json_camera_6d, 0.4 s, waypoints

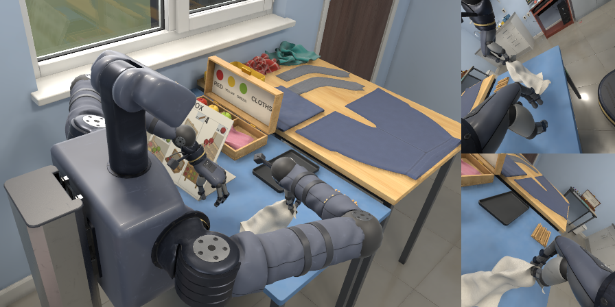R 188 153 1359, -7 80 60, 68 -40 61, 0, tips 14 35 125, 24 48 125, 6 49 126, -10 43 56, -22 42 51. L -63 143 1415, -7 80 60, -92 -29 28, 32, tips 15 -23 124, 24 -71 126, 7 -71 126, -10 -40 66, -21 -39 60. Base. Camera 1061, 7 -80 -60
{"right": {"position": [0.188, 0.153, 1.359], "rotation": [-0.725, -0.453, 0.519, 0.685, -0.397, 0.611], "gripper": 0.000, "thumb": [0.014, 0.035, 0.125], "index": [0.024, 0.048, 0.125], "middle": [0.006, 0.049, 0.126], "ring": [-0.010, 0.043, 0.056], "little": [-0.022, 0.042, 0.051]}, "left": {"position": [-0.063, 0.143, 1.415], "rotation": [-0.392, 0.530, -0.752, -0.917, -0.288, 0.276], "gripper": 0.032, "thumb": [0.015, -0.023, 0.124], "index": [0.024, -0.071, 0.126], "middle": [0.007, -0.071, 0.126], "ring": [-0.010, -0.040, 0.066], "little": [-0.021, -0.039, 0.060]}, "base": [0.000, 0.000, 0.000]}

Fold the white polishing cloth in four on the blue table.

{"right": {"position": [0.213, 0.176, 1.366], "rotation": [-0.725, -0.454, 0.518, 0.685, -0.399, 0.610], "gripper": 0.000, "thumb": [0.019, 0.072, 0.107], "index": [0.018, 0.031, 0.116], "middle": [0.004, 0.032, 0.114], "ring": [-0.010, 0.043, 0.056], "little": [-0.021, 0.041, 0.051]}, "left": {"position": [-0.063, 0.143, 1.415], "rotation": [-0.392, 0.530, -0.752, -0.917, -0.288, 0.276], "gripper": 0.033, "thumb": [0.015, -0.023, 0.124], "index": [0.024, -0.071, 0.126], "middle": [0.007, -0.070, 0.125], "ring": [-0.010, -0.041, 0.066], "little": [-0.021, -0.039, 0.060]}, "base": [0.000, 0.000, 0.000]}
